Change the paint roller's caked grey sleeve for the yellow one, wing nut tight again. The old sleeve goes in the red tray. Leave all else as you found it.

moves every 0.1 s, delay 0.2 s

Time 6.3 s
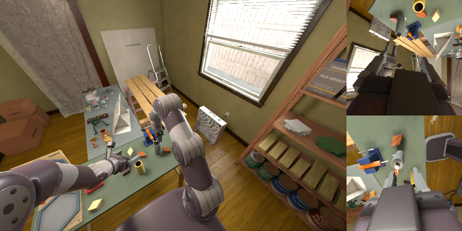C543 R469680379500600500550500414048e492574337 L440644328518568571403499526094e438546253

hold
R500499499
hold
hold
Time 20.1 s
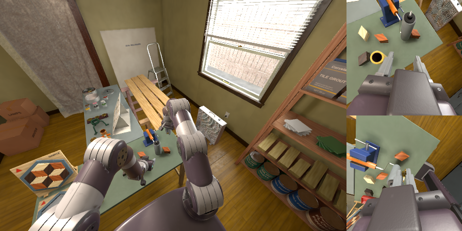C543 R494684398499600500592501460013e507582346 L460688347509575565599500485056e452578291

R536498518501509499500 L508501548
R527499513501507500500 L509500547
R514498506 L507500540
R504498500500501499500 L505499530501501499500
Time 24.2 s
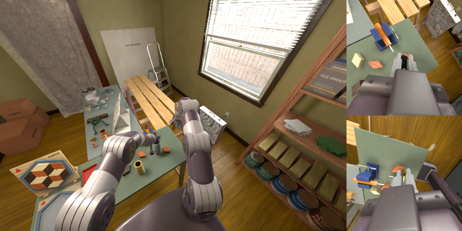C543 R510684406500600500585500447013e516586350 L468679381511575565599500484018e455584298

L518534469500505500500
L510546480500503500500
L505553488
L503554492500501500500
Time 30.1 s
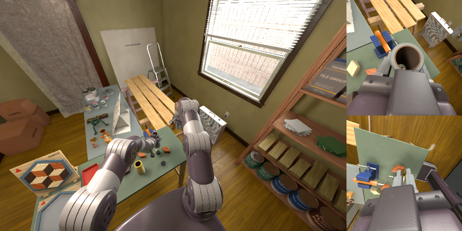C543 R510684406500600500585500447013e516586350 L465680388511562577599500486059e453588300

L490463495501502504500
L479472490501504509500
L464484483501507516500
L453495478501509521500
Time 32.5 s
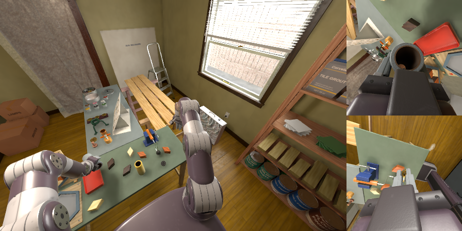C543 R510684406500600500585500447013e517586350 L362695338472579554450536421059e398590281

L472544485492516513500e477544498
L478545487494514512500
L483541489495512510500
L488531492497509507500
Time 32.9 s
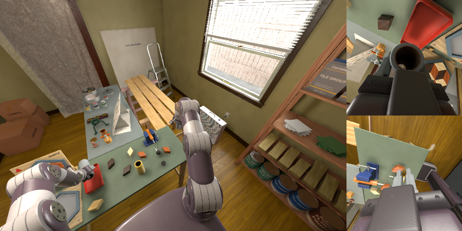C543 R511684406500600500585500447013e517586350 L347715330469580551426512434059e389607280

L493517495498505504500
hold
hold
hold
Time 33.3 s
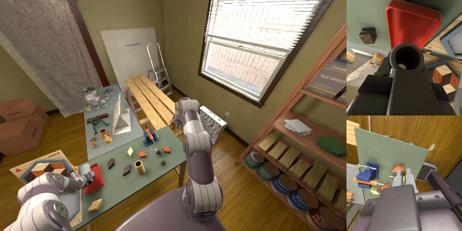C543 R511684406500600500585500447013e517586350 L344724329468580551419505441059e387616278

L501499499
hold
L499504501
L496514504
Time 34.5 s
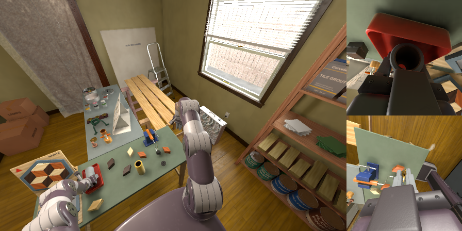C543 R511684406500600500585500447013e517586350 L341742332468580550420505441059e388637278

hold
hold
hold
hold
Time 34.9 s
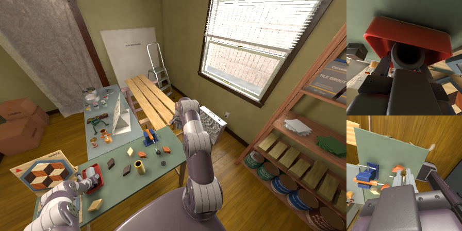C543 R510684406500600500585500447013e517586350 L341743332468580551420506441067e388638278

hold
hold
L502499500
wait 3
L502486497
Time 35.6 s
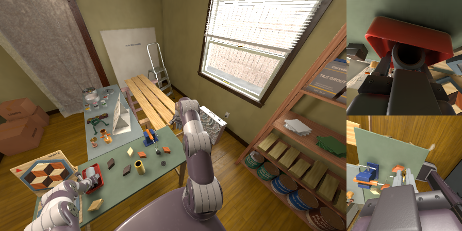C543 R510684406500600500585500447013e517586350 L342743332468580551420506441067e388638278

L504472496
L508459495501496498500
L514453496503491494500
L520453498506483489500
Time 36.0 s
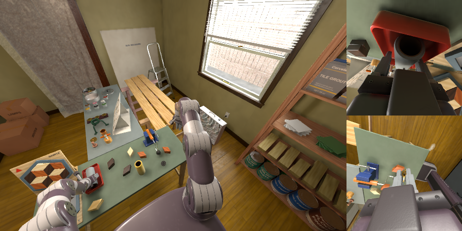C543 R511684406500600500585500447013e517586350 L343735331468580551420506440067e388626279

L525458500509476485500
L529462501511472482500
L532467502511472482500
L537473502512473482500
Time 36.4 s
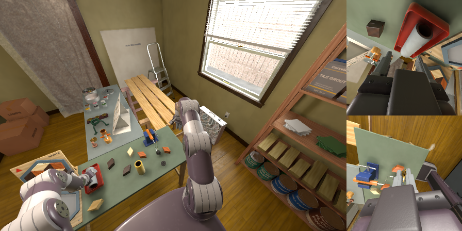C543 R510684406500600500585500447013e517586350 L353714331467580551447529420067e392606281

L542478501514473481500
L546485500515475481500
L550491500515476480500
L552496500515478480500
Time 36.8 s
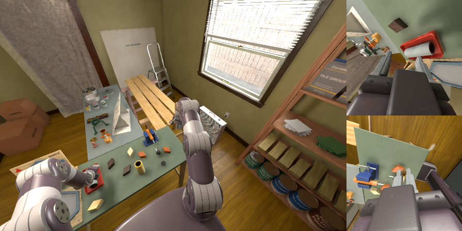C543 R510684406500600500585500447013e517586350 L368705332468578553486551415067e402594284

L554498499515479479500
L555500499515480478500
Re500502501 L554499500514481478500e527504514
L554499499513483477500
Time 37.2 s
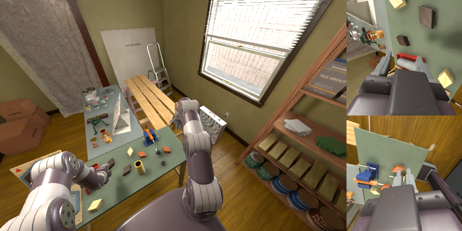C543 R510684406500600500585500447013e517586350 L390704332473575560529566431067e413593288

L555499499513484475500
L555499500513484474500
L554500499512485473504
L548501499510484472500
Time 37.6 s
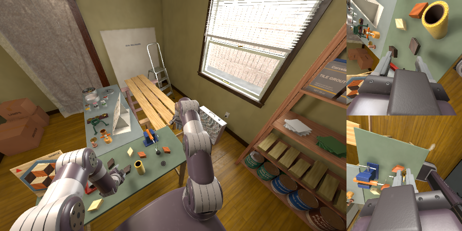C543 R510684406500600500585500447013e517586350 L416704333483570570571558459067e426595293

L540501499508483471508
L526503499506481471500
L513504499504480473506
L505504499503482478500
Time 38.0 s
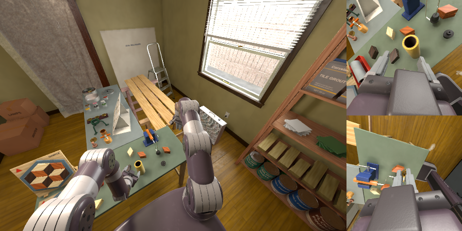C543 R510684406500600500585500447013e516586350 L432705333492567574594531483079e437599294

L501503498502486483500
L500502498501492490500
L500500498
hold
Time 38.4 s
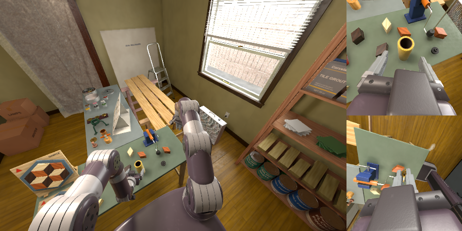C543 R510684406500600500585500447013e516586350 L434706333494566575600501507085e438600295

hold
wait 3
L498500498
hold
hold
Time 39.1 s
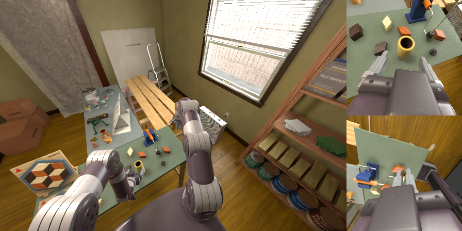C543 R510684406500600500585500447013e516586350 L434706333494566575600500508085e438600295

L500499499
hold
L500503504
L500511512
L499521521
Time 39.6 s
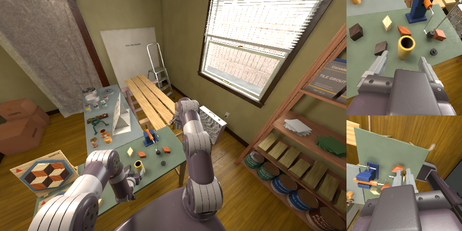C543 R510684406500600500585500447013e516586350 L434707333494566575600500508085e438601295

L499528528
L500530530500501500496
L500527529
L500519523500500499495
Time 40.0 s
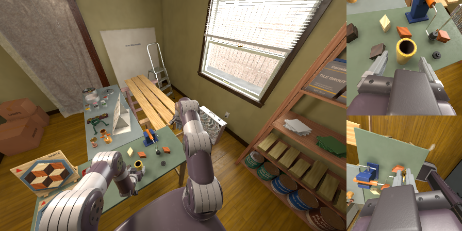C543 R510684406500600500585500447013e516586350 L434717344494566575600500508081e438612298

L499511515
L499504508
L500501502
hold
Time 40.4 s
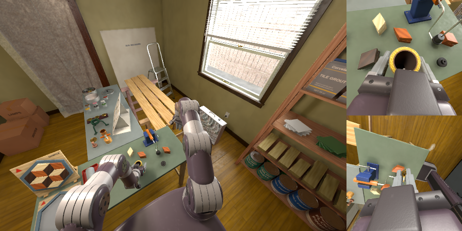C543 R510684406500600500585500447013e516586350 L434725353495566575600500508076e438619300

hold
L499499499500500500480
hold
hold
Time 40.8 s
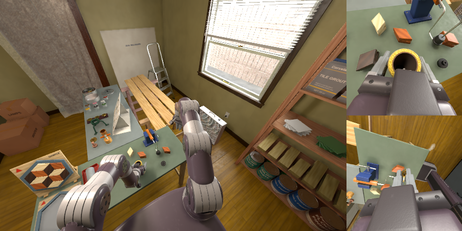C543 R510684406500600500585500447013e516586350 L434725353495566575600500508073e438619300

hold
hold
L500499498501500500495
hold
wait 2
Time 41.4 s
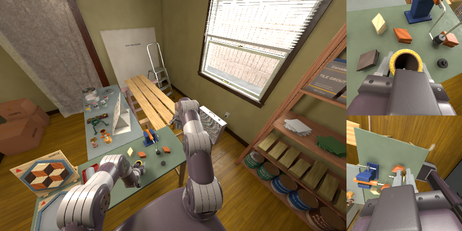C543 R510684406500600500585500447013e516586350 L434725353495566575600500508059e438619300

L500487499
L500472499
L500458500
L501451501
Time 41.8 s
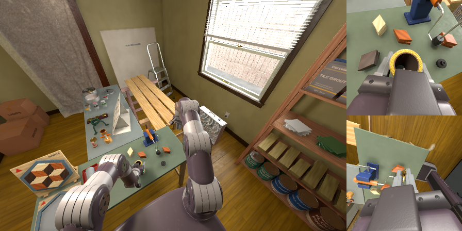C543 R510684406500600500585500447013e517586350 L434720353495566575600500508059e438614299

L503447504500501500500
L506447507500502500500
L510449511500503500500
L513451515500503500500
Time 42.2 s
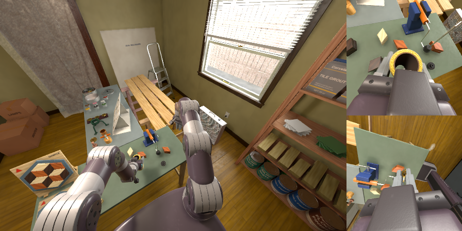C543 R510684406500600500585500447013e516586350 L435698355495566575600500506059e439593296

L516452519500504500500
L518453521500504500500
L520456522501504500500
L522459525501505499500
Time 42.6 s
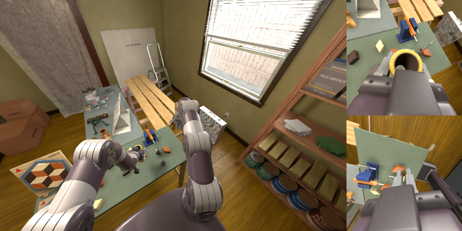C543 R510684406500600500585500447013e516586350 L441678362499566575600500501059e443577290

L526467530500506499500
L530477534500506500500
L533488536501506500500
L534496536501506499500
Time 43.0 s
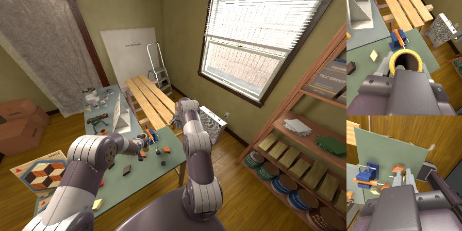C543 R510684406500600500585500447013e516586350 L452665375505566575600500494059e447572290

L529500531500505499500
L522501523501504500500
L512500511
L503499502
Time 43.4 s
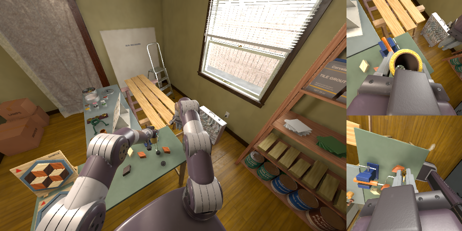C543 R510684406500600500585500447013e516586349 L464664389510566574599500486059e452579295

hold
hold
L500513498
L501528497
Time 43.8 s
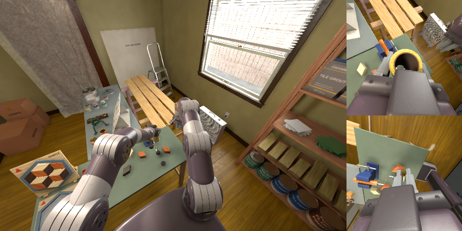C543 R510684406500600500585500447013e516586350 L465664390511566575599500486059e453580296

L500541497
L499548497
L499552497
L499553497
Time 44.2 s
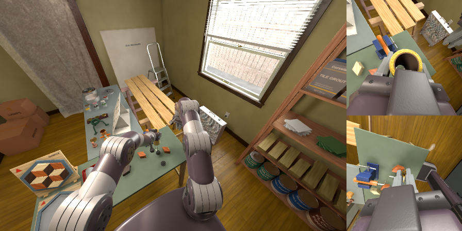C543 R510684406500600500585500447013e516586350 L466681390511566574599500486059e453592300

L499552497
L500548497500500500500
L500535497
L500522497
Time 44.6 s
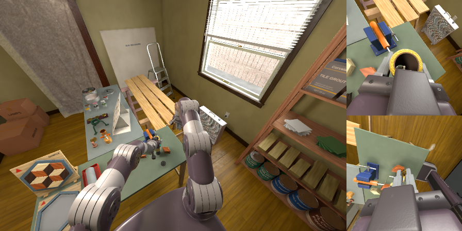C543 R510684406500600500585500447013e516586350 L466703390511566574599500486059e454611304

L499515497
L499514497
L499512498
L500511498
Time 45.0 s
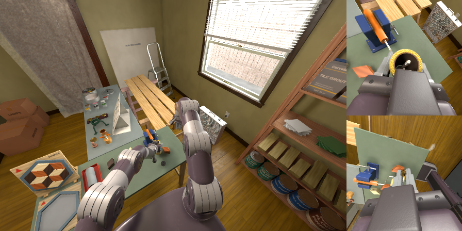C543 R510684406500600500585500447013e516586350 L466712390511566575599500486059e454619305

L500506498
hold
hold
L500502498500500500510
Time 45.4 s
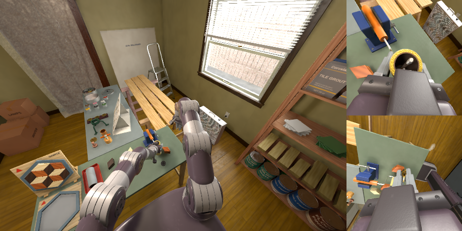C543 R510684407500600500585500447013e516586350 L466713391511566575599500486059e454621305

L499499497500500500521
hold
L499495497
L498495487
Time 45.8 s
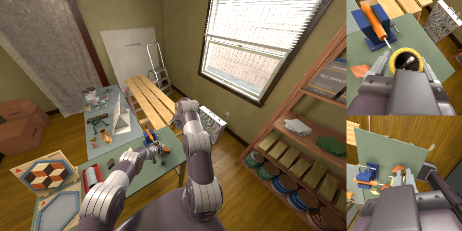C543 R510684406500600500585500447013e516586349 L466714390511566574599500486080e454621304

L496491475
L494489464
L494488457500500500493
L500493454498501501500
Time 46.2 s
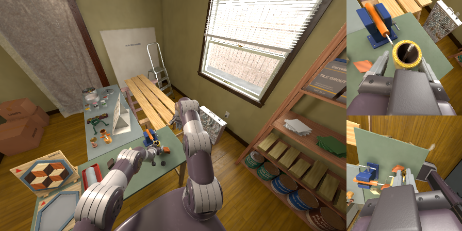C543 R510684406500600500585500447013e516586350 L464710378511566575599500486080e454613303

L508500455496503501476
L519513464493506501500
L527526474492507502466
L524537484493506502500
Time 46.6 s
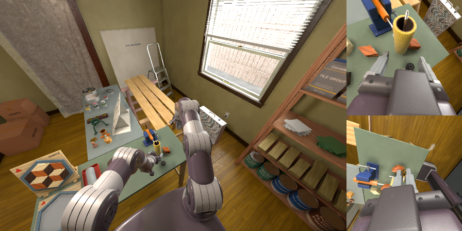C543 R510684406500600500585500447013e516586350 L468711363514570570598500481080e456606300

L516542490495504501471
L507538494
L502529496
L500515498
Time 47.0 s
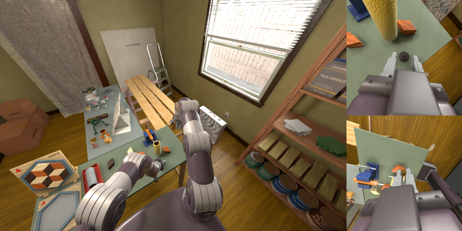C543 R510684406500600500585500447013e516586350 L475728359516575564597500475042e461620300

L499505498
hold
hold
L502504504
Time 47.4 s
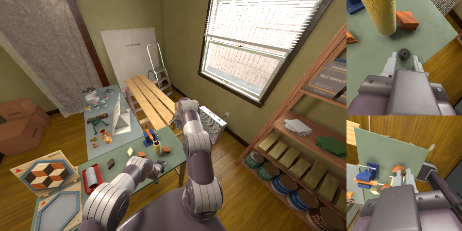C543 R510684406500600500585500447013e516586350 L476733359516575564597500475042e461624300

L503509509500500500497
L504512512
L504513513
L503511510500501499494
